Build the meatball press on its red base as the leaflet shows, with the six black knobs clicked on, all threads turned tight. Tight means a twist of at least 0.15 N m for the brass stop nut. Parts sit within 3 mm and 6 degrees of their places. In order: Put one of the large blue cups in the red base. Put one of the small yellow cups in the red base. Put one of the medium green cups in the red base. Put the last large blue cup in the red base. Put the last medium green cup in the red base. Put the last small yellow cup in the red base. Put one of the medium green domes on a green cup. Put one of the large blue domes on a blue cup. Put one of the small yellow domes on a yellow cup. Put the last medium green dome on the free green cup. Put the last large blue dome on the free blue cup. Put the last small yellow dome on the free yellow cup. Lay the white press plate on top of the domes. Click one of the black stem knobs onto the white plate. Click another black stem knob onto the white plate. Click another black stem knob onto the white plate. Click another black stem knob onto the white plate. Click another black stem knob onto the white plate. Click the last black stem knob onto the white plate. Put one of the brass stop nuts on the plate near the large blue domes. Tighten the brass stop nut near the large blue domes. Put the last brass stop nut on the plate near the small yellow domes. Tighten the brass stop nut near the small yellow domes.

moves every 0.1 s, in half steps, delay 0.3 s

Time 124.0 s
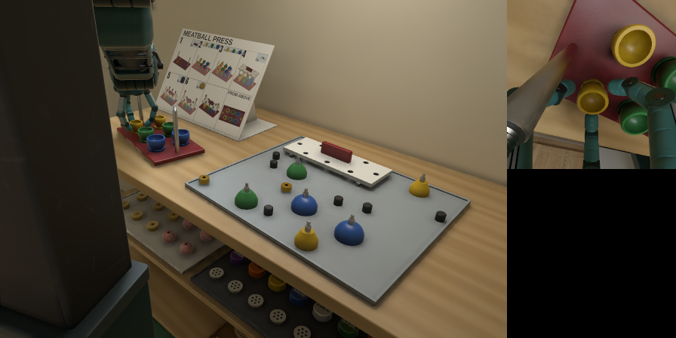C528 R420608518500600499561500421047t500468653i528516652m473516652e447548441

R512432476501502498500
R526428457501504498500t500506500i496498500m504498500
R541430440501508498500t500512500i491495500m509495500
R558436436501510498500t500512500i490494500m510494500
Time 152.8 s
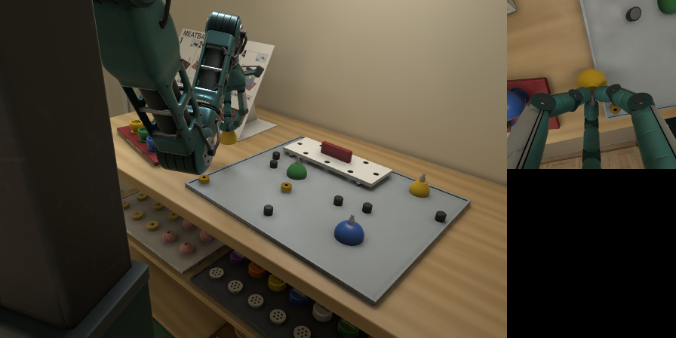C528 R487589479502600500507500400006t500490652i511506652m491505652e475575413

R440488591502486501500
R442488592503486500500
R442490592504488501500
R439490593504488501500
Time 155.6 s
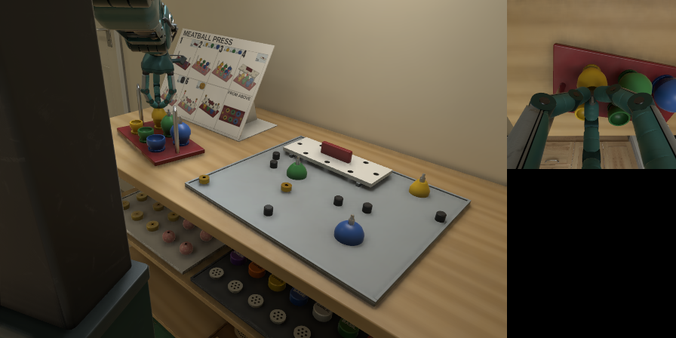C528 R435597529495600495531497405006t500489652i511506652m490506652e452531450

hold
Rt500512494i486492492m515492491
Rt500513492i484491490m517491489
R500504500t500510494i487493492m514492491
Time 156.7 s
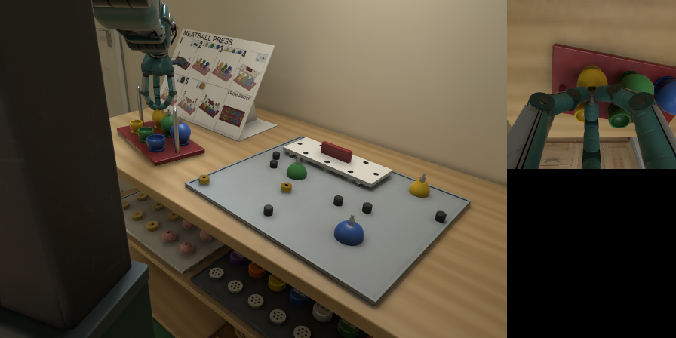C528 R435597529495600495531497405010t500487652i512507651m488507653e452531450

Ri508505502
Ri507504502
R500500500i506504502
R499478502i500500501
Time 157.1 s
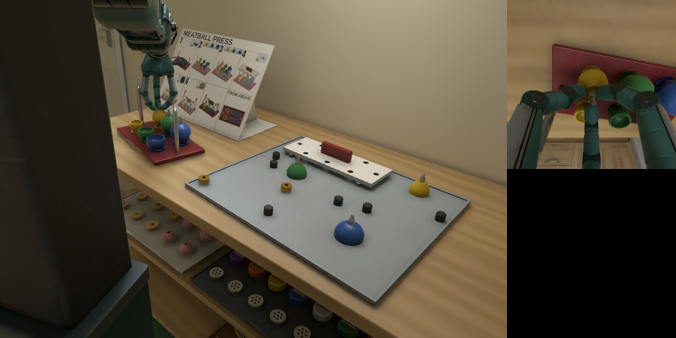C528 R435597529495600495531497405020t500482652i516509651m484509653e452531450

R503456500i496498500
R515450495500498500500
R531458485500494500500t500498500i498499499m499501500
R557470473500492500500
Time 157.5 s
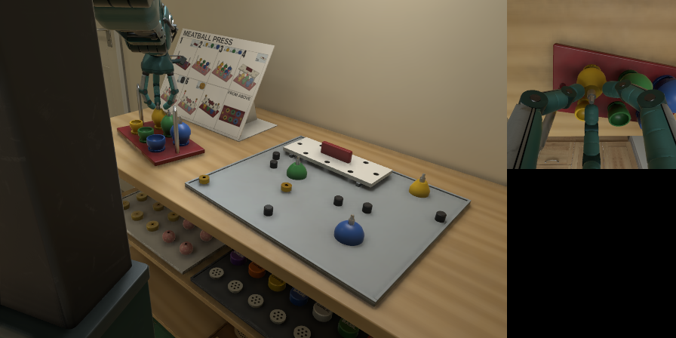C528 R435593529495600495531497405024t500481652i520511653m484510653e453532450

R580486458500492500500t500499500
R592496448500498500500
R595498442498506499500
R593500438498512499500
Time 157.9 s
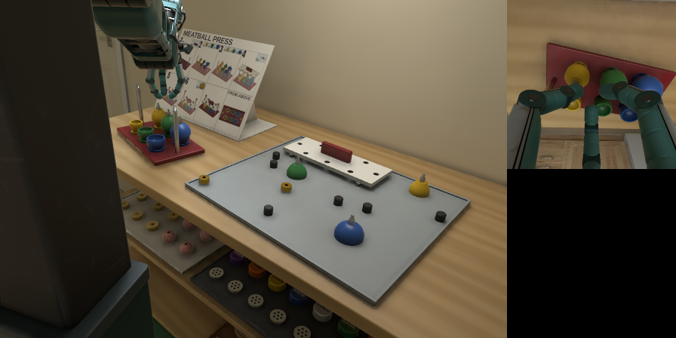C528 R446587524495600496535498406024t500480652i517510652m483510653e459543445

R592502436498514499500
R589506436500514497500
R592508436500514497500
R592508436500514497500
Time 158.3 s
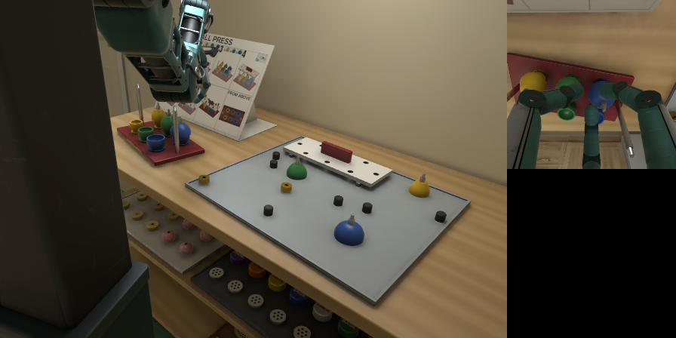C528 R465587511496600497529498404024t500480652i518510652m482510653e469556436

R592508436498516499500
R589508436498516499500
R589508436500514497500
R589508436500514497500
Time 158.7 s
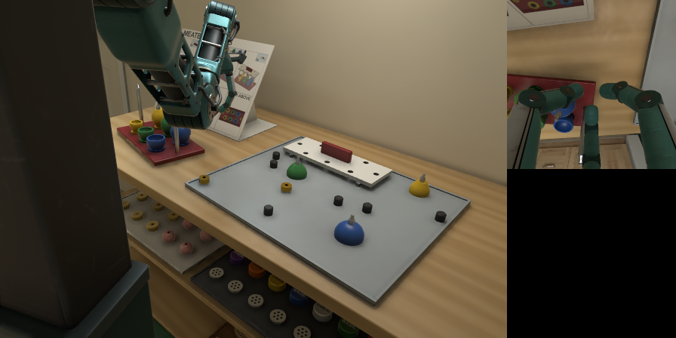C528 R485588498497600498518499402024t500480652i518510652m482510653e477565427

R589508436500514497500
R590508438501514498500
R590510438501516498500
R589512436498516499500
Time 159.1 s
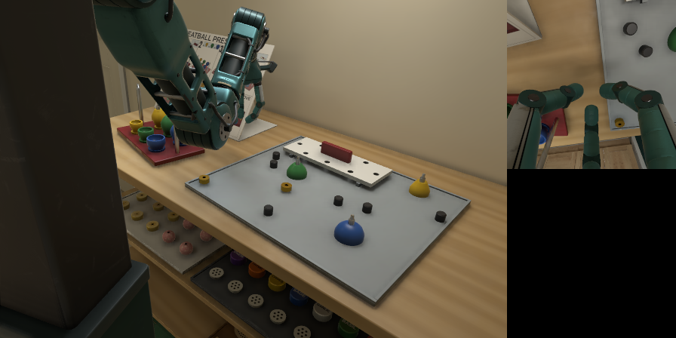C528 R503590484498600499508499400024t500480652i518510652m482510653e484570418

R587514438500514497500
R586516440500514497500
R578520443500514497500
R556524459500510497500
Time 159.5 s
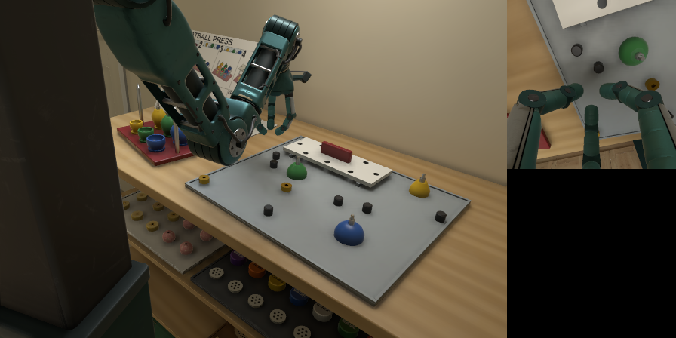C528 R522592471499600500497500400024t500480652i518510652m482510653e491572410

R532528478
R513518490
hold
hold
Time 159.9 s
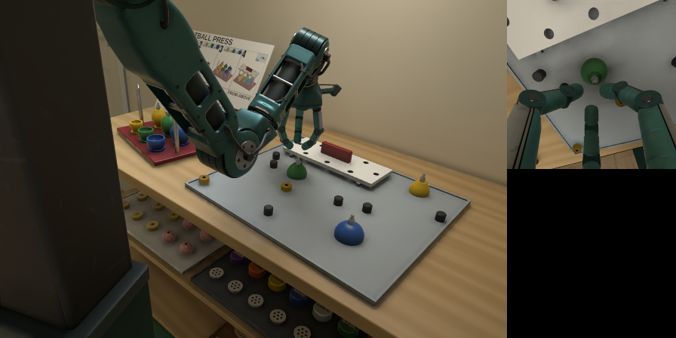C528 R535597462500600500490500401024t500480652i518510652m482510653e495574404

R499500502500502500500
hold
R500510500
R499528502
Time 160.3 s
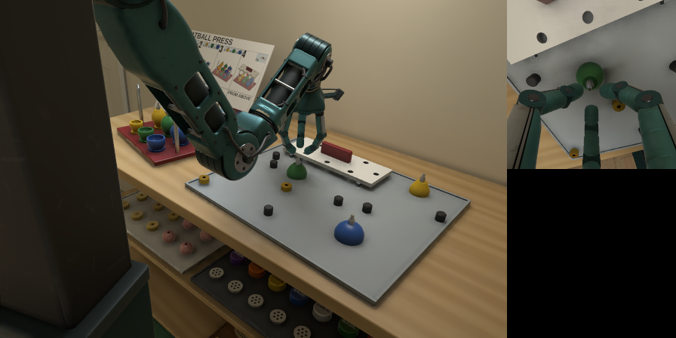C528 R535598462500600500489500401024t500480652i518510652m482510653e494574403

R497540503
R496540502
R499528502
R500514500
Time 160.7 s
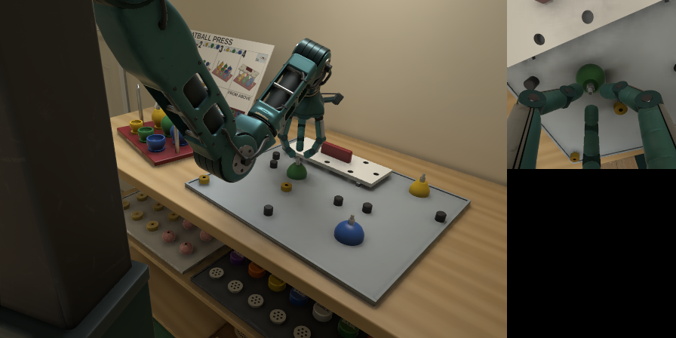C528 R535603462500600500489500401024t500480652i518510652m482510653e493575402

hold
hold
Rt500505500i496498500m505497500
hold
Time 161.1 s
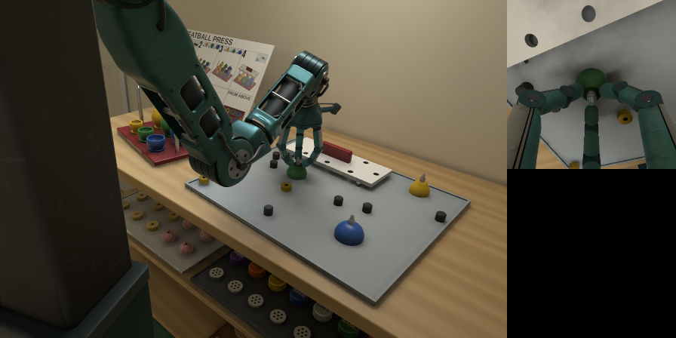C528 R535606462500600500489500401024t500480652i518510652m482510653e492576401

Rt500505500i496498500m505497500
Rt500505500i496498500m505497499
Rt500505500i496498500m505497499
Rt500505500i496497500m505497500
Rt500500499i495497500m501500500
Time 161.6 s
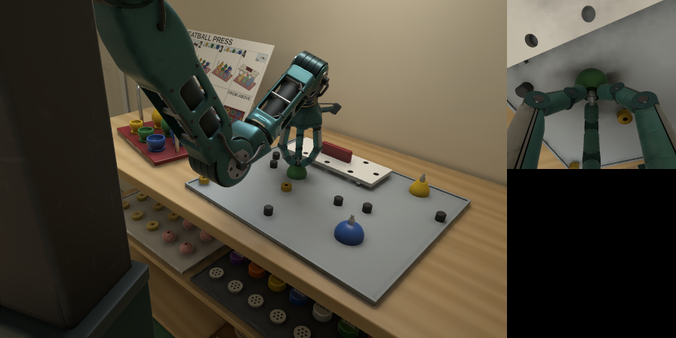C528 R535606462500600500489500401013t500485653i514508652m487507653e492576401

Rt500506497i493496496m508496496
Rt500512493i486492491m515492490
Rt500514493i484491489m518490488
Rt500511494i488493492m514492491
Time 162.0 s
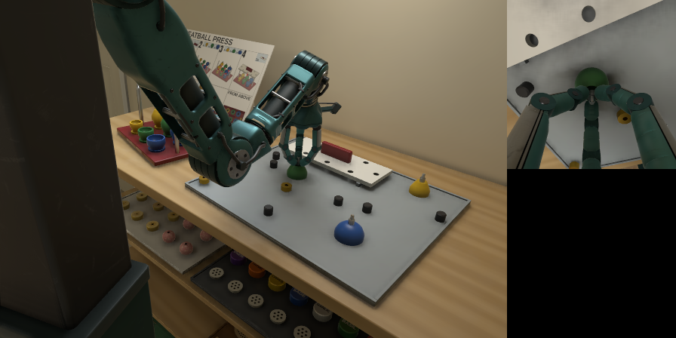C528 R535606462500600500489500401009t500487653i511507654m489506654e492576401

Rm513492492
hold
Rt500510495
hold
R500488500
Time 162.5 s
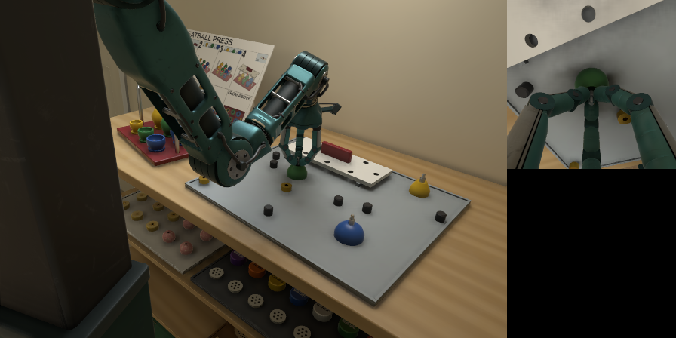C528 R535606462500600500489500401006t500489652i510506652m490506652e492576401

R500464500
R490446505500496500500
R473442513500492500500
R450446528500488500500
R426454540500482500500
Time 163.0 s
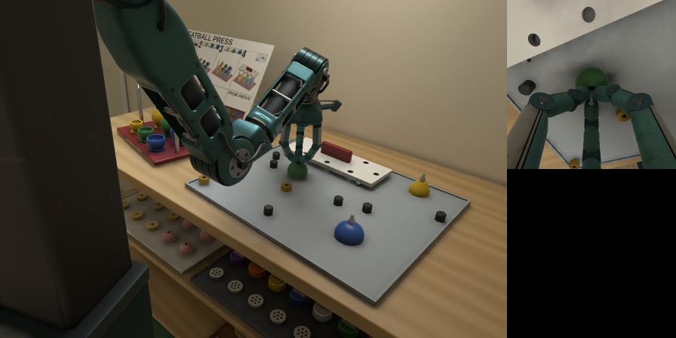C528 R535602462500600500489500401006t500489652i510506652m490506652e493575403

R409462548500476500500
R402468550499476502500
R400470552499476502500
R403472551500476500500
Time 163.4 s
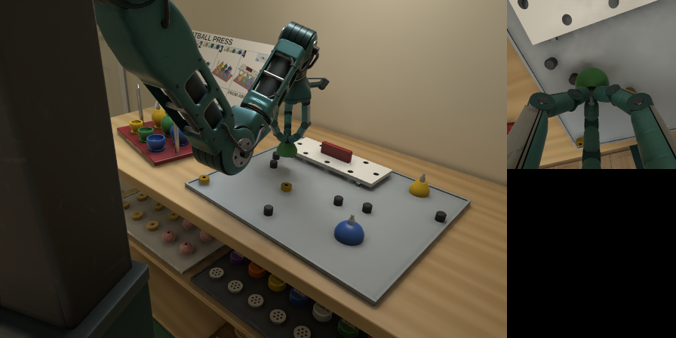C528 R523591469501600501500501400006t500489652i510506652m490506652e490573409

R402476550500474500500
R400478552502474501500
R399478550502474501500
R400478549502474501500
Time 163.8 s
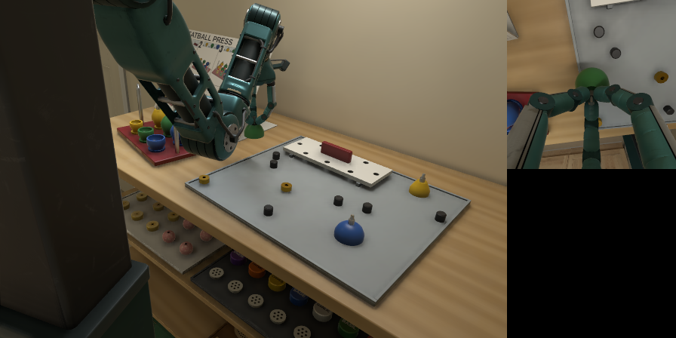C528 R502585479501600500518500402006t500489652i510506652m490506652e483570418

R400480549500476500500
R400482546500476500500
R395486542502474501500
R395492536502474501500t500512494i486491491m515490490
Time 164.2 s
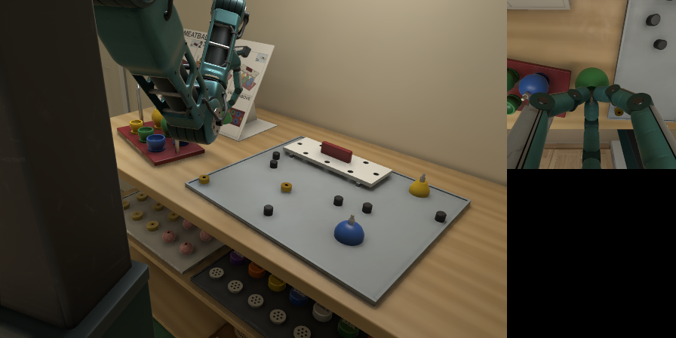C528 R480580490501600501536500407006t500489652i510506652m490506652e474566426

R392498531502474501500t500510495i488492492m513491491
R391508525500472500500t500511494i486491491m515490490
R392522521499472502500t500513494i484490490m516489489
R398534518500474503500t500514492i483489488m518488487
